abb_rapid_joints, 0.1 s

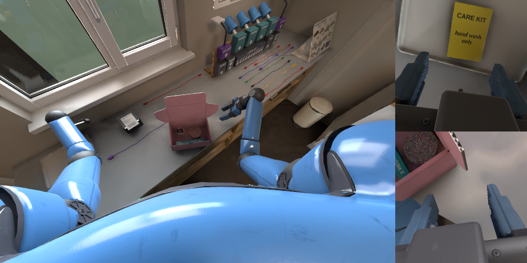R joints 19 17 99 38 -110 -70, 545 -242 146, 21 54 -81, 92 -39 -2, 65. L joints 38 42 52 -12 -93 87, 515 615 73, -13 17 -98, 81 58 -1, 80. Torso joints 672. Base. Camera 95 -10 800, 47 -8 -88, -16 -99 0
T_ROB_R: MoveAbsJ [19.4,16.9,99.5,38.1,-110.0,-70.5], vmax, fine, tool0;
T_ROB_R: g_MoveTo 65.2;
T_ROB_L: MoveAbsJ [37.9,41.6,51.8,-12.3,-93.1,86.9], vmax, fine, tool0;
T_ROB_L: g_MoveTo 80.0;
Set_torso [672.2];
Set_base [0.0,0.0,0.0];

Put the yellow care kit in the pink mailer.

T_ROB_R: MoveAbsJ [19.5,16.9,99.4,38.2,-110.0,-70.6], vmax, fine, tool0;
T_ROB_L: MoveAbsJ [38.8,43.2,49.0,-11.8,-91.7,87.9], vmax, fine, tool0;
Set_base [-0.1,0.1,0.0];
